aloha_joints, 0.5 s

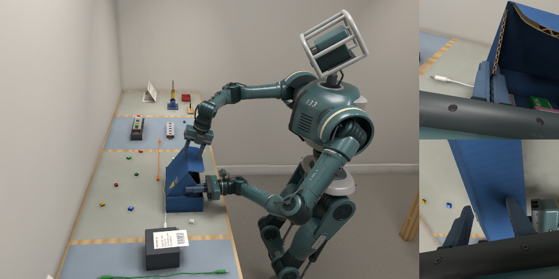R joints 82 13 -81 78 67 -89 -25, 556 -18 206, 26 -1 -97, -97 2 -26, 49. L joints 40 25 -82 89 -50 -66 -75, 574 85 111, 100 -1 -2, -1 -100 1, 2. Torso joints 446. Base. Camera 676 1174 906, -14 -88 -46, -99 13 6
[0.700, 0.445, -1.430, 1.559, -0.870, -1.158, -1.307, 0.02, 1.427, 0.218, -1.408, 1.361, 1.164, -1.560, -0.441, 0.44, 0.446, 0.000, 0.000, 0.000]

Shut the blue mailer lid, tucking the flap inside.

[0.699, 0.445, -1.427, 1.560, -0.870, -1.157, -1.299, 0.00, 1.376, 0.184, -1.430, 1.251, 1.131, -1.491, -0.497, 0.39, 0.446, 0.000, 0.000, 0.000]
